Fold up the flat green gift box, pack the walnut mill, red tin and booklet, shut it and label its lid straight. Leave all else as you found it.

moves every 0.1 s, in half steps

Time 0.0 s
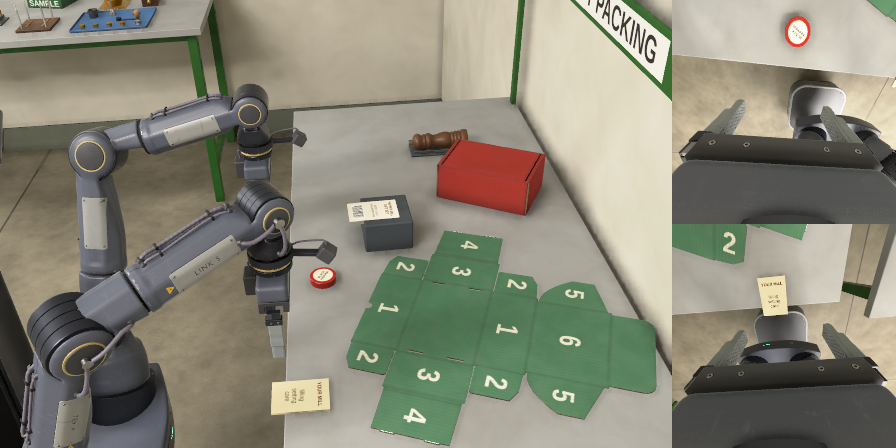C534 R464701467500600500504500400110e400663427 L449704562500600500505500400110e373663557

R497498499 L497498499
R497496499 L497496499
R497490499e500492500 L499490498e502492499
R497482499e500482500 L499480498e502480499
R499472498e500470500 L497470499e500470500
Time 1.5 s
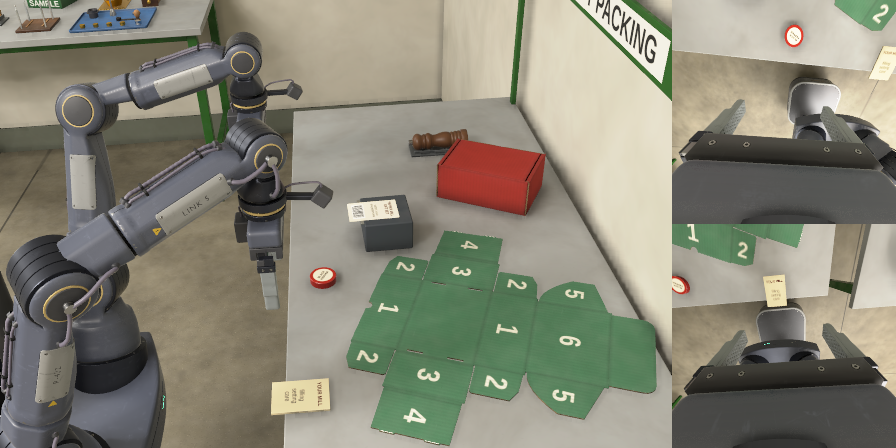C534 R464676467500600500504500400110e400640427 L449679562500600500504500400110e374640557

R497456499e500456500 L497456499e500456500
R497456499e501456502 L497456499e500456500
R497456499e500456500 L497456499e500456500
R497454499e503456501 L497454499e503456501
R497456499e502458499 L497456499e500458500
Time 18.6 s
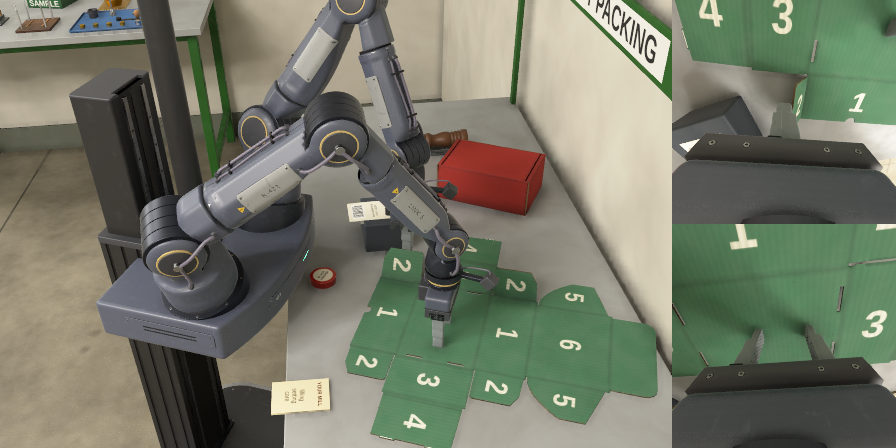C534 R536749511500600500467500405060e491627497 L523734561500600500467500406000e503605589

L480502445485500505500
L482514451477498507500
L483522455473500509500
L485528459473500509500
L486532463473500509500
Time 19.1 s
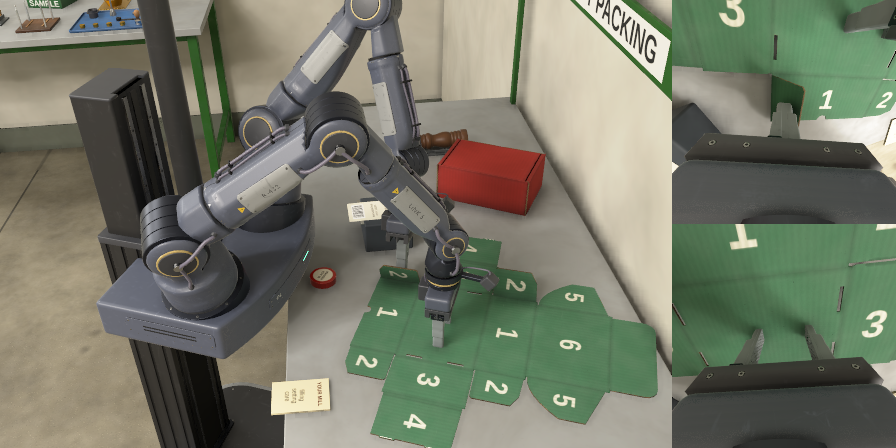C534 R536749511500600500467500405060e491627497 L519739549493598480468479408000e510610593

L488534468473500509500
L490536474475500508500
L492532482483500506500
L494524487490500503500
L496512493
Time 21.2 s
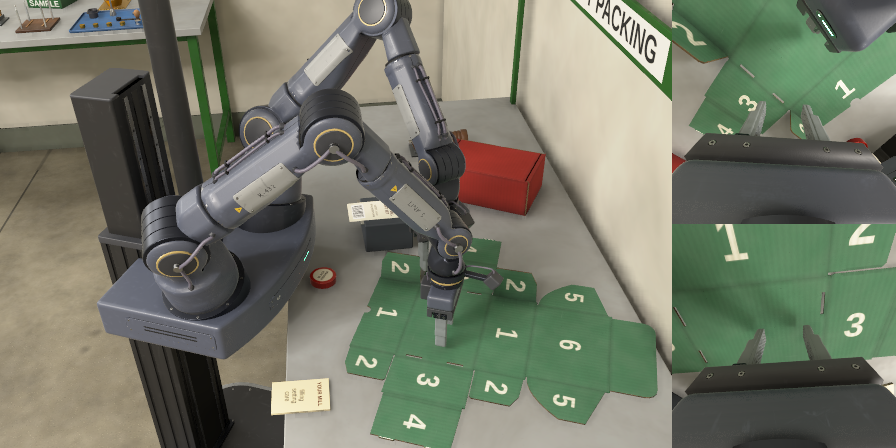C534 R537744504500600500467500405047e488625492 L538730541499600499404499472059e514615589

R524494398500500500460 L523536453501576497500
R525494395500500500468 L516546453500576500500e546560475
R525492395 L512548454500570500500e545562475
R524492398 L507552470499544498500
R524494400 L501552489499518498500
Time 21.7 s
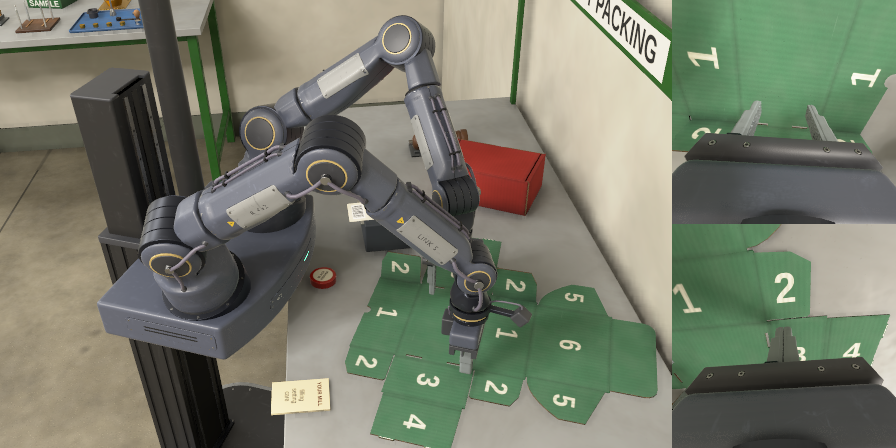C534 R544743478500600500467500406000e488628476 L543742530500600500405500531065e524628583

R522502413 L498546501
R523512434 L498534501
R521524462 L498524501
R518534484 L498518501
R513532500
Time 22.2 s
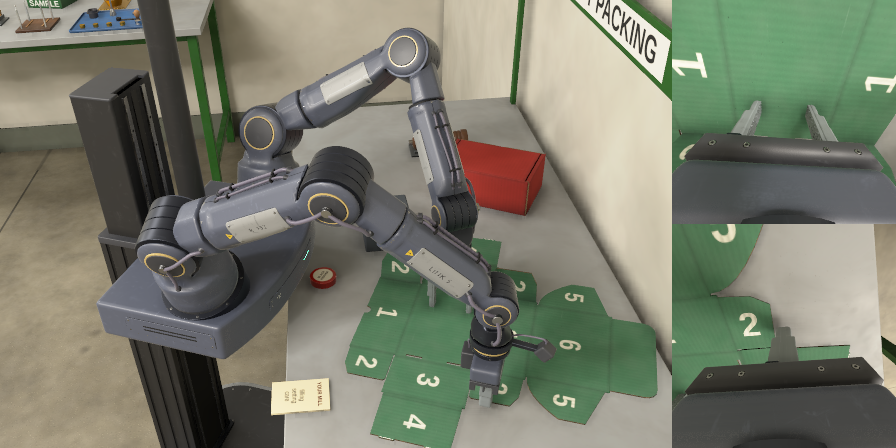C534 R549747463500600500467500405000e490636469 L543749530500600500405500533065e527632580

R508522506
R505510509
R504504513
R502504514 L498518501
R502502512
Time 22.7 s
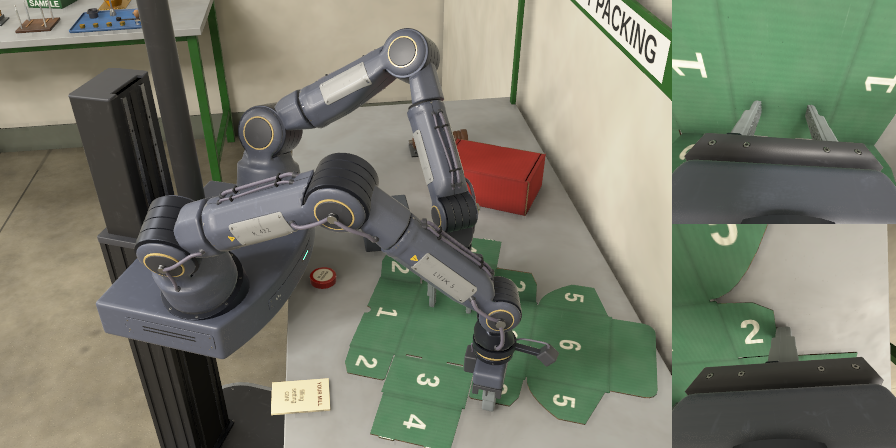C534 R551749464500600499467499406000e492639470 L543749530500600500405500533065e527632580

R501496508
R501490508
R501478508
R502468512
R504460518
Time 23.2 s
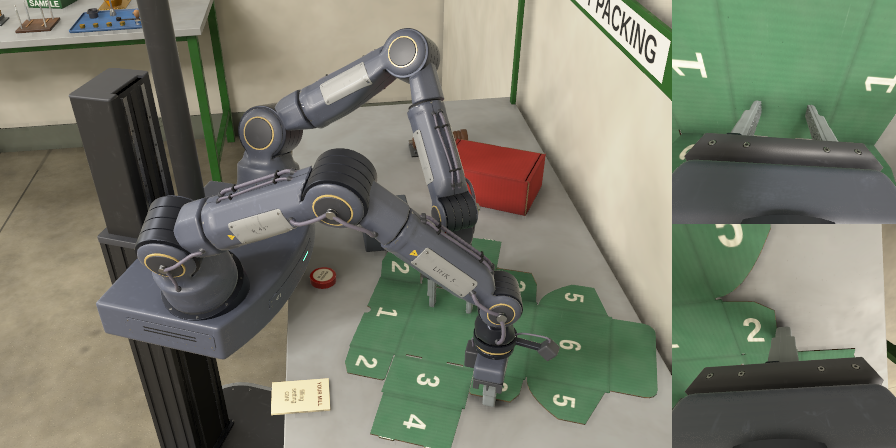C534 R551746465500600499467499406000e491637471 L543749530500600500405500533065e527632580

R505456523
R509454533
R512456542502498499500
R514464550
R516474556
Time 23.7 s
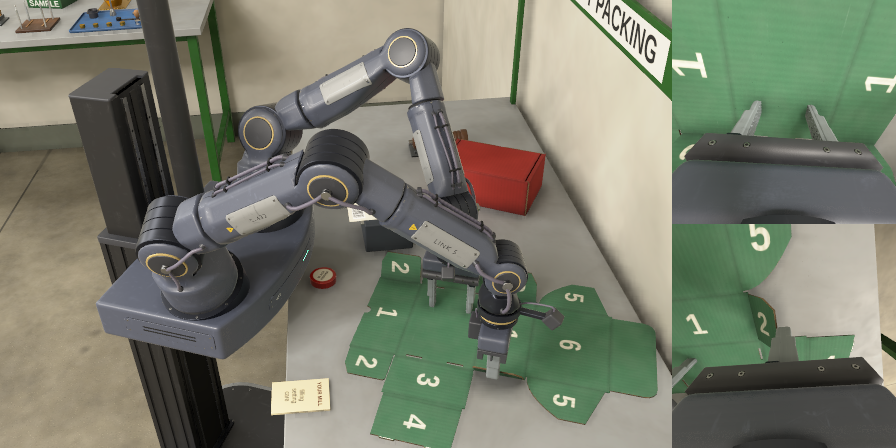C534 R553735471500600499468499405000e489631475 L543749530500600500405500533065e527632580

R517490560510500497500
R518502557517500494500
R516514549522500491500
R515524546526500490500
R510528539527500491500
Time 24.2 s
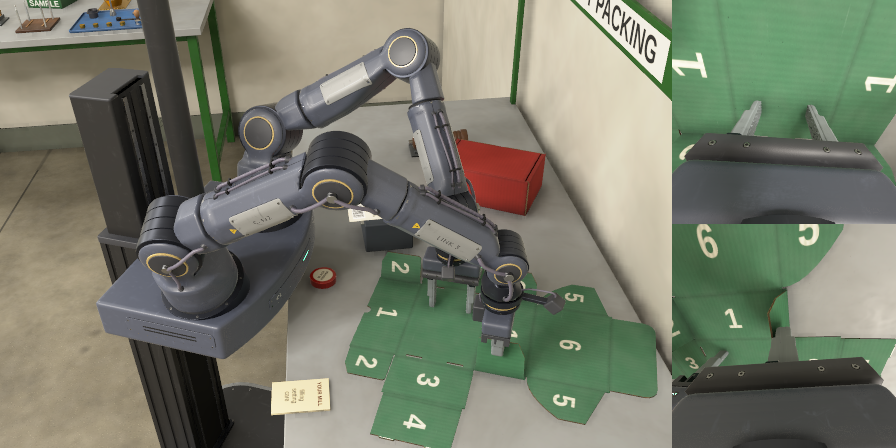C534 R558736485505599513468514406000e491633474 L543749530500600500405500533065e527632580

R510532537527500491500
R510532530527500491500
R508536525525500492500
R506532517517500494500
R504524511510500497500
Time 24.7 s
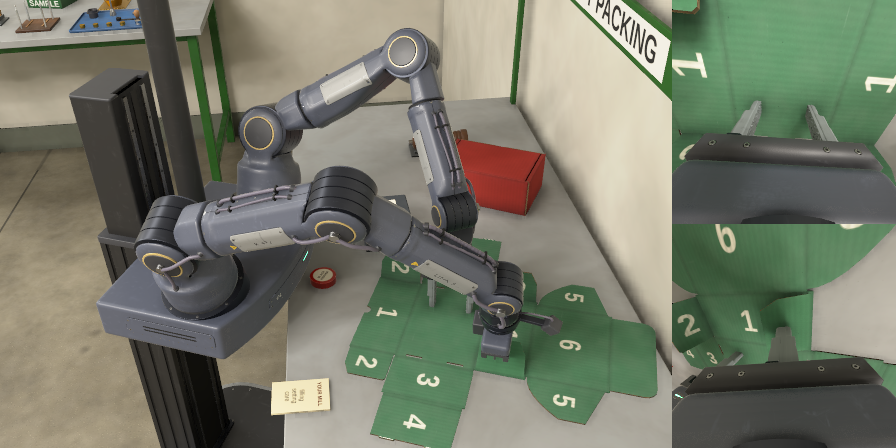C534 R560744492511594533470535411000e492642465 L543749530500600500405500533065e527632580

R500514506
hold
hold
R494474494494500502500
R486450483487500504500
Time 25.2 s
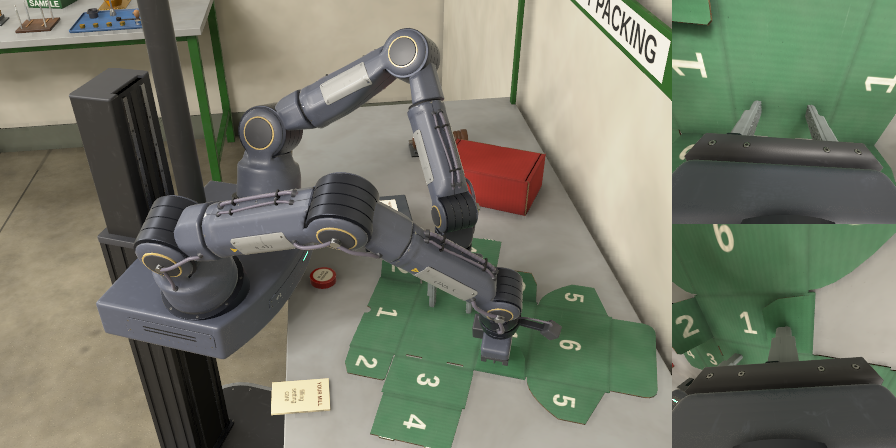C534 R560745492511593534470536412000e492642465 L543749530500600500405500533065e527632580

R472434465477500507500
R451438451471500509500
R428452446470500510500
R409472452471500509500
R396498471480500509500
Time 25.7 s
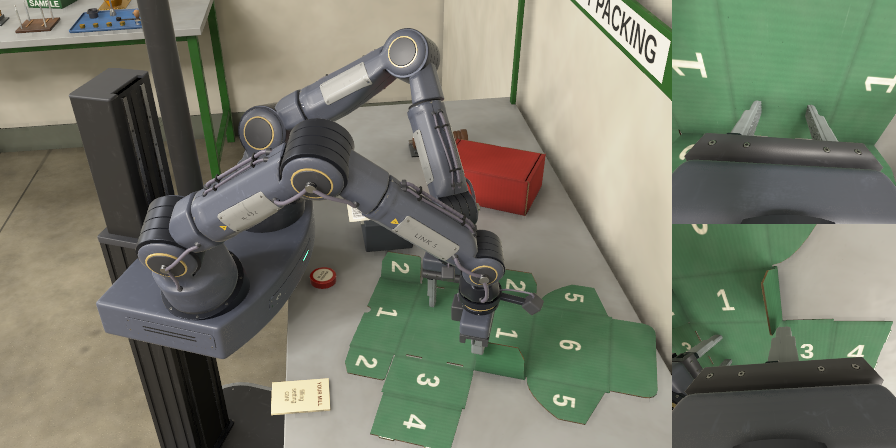C534 R545732481505599512468513406000e483624471 L543749530500600500405500533065e527632580

R389514488487500506500
R381524496492500502500
R382524498492500502500
R382526500493500504500
R385526501493500504500
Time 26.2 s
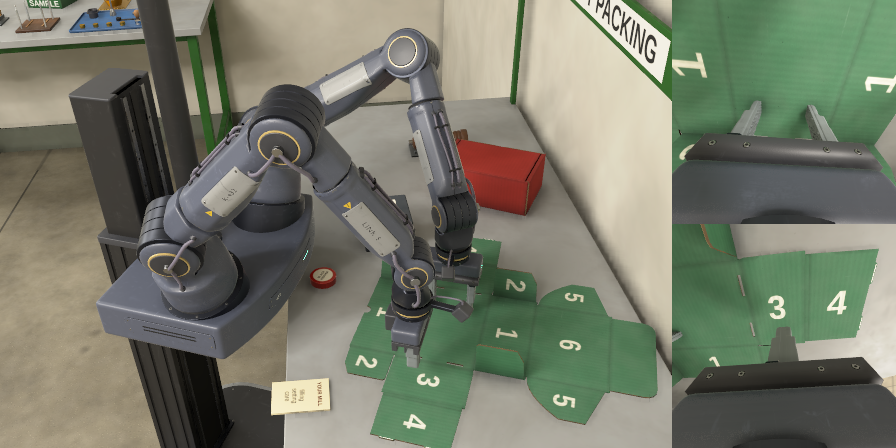C534 R516738480502600503468504405000e474613474 L543749530500600500405500533065e527632580

R394528503494500502500
R411532505496500501500
R435538506
R459542509
R482536508
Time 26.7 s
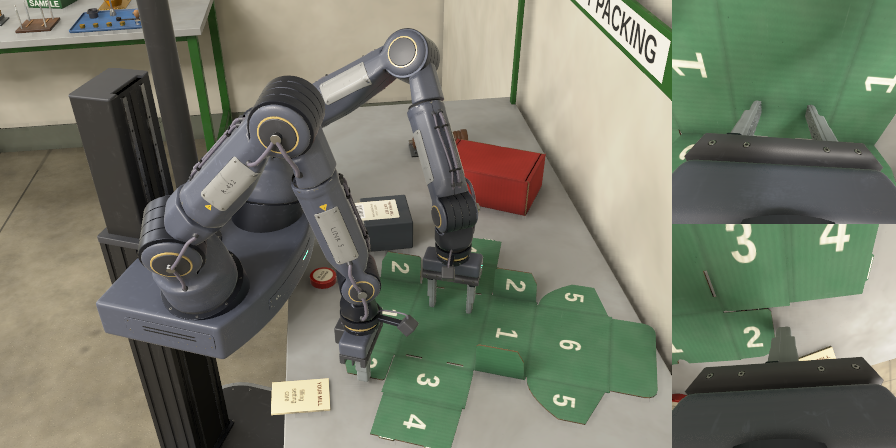C534 R496747481501600500468501405000e475612478 L543749530500600500405500533065e527632580

R495524510498500501500
R504512511
R504504513
R505504515
R503502510
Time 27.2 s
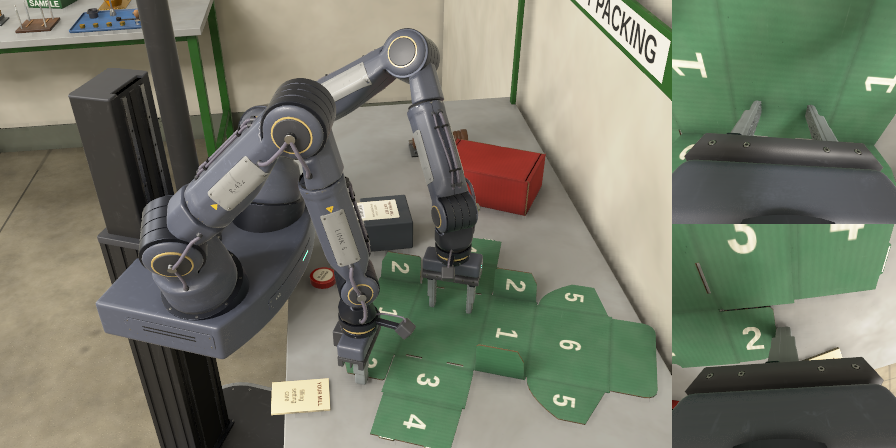C534 R496749483500600499468499405000e478614482 L543749530500600500405500533065e527632580

R502498508
R502490506
R502478508
R504468511
R506460517
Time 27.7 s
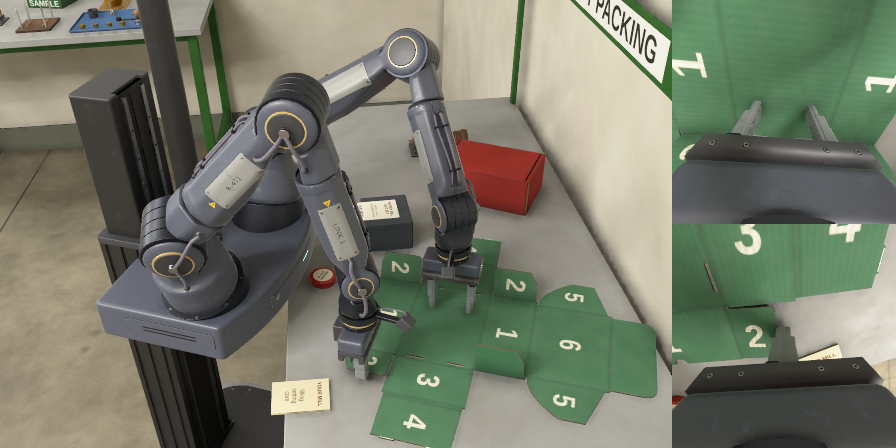C534 R496747483500600499468499405000e475612482 L543749530500600500405500533065e527632580

R507456523
R510456532
R513458540
R516464549
R517476553504500499500
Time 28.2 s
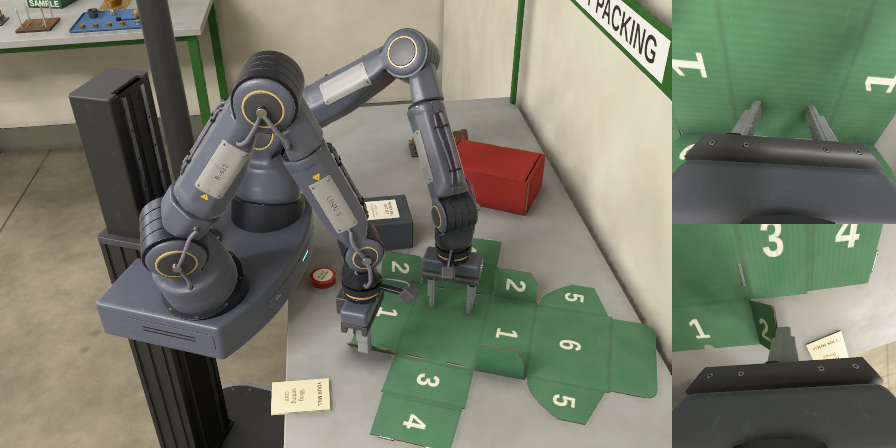C534 R498735490500600499467499405000e468605486 L543749530500600500405500533065e527632580

R518492557510500497500
R519502553517500494500
R515514548523500493500
R514524544527500491500
R513530540529500491500
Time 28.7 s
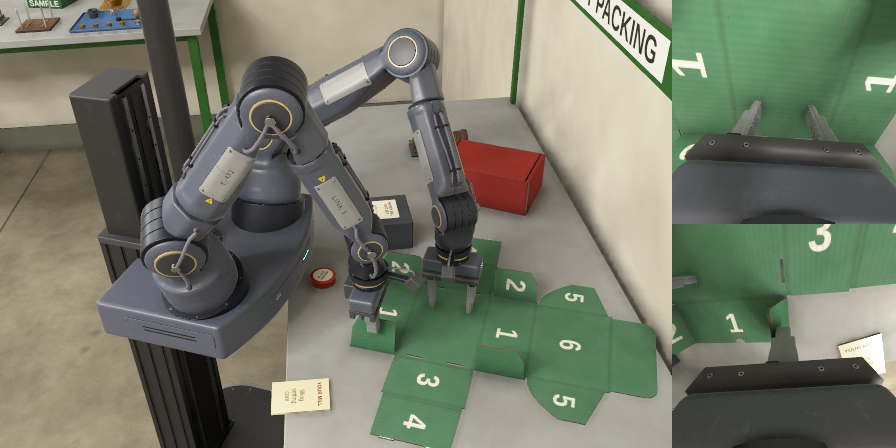C534 R503737503504599513468514406000e470607481 L543749530500600500405500533065e527632580

R512532536528500489500
R510534530526500490500
R507534527525500492500
R506530517517500494500
R504524511510500497500
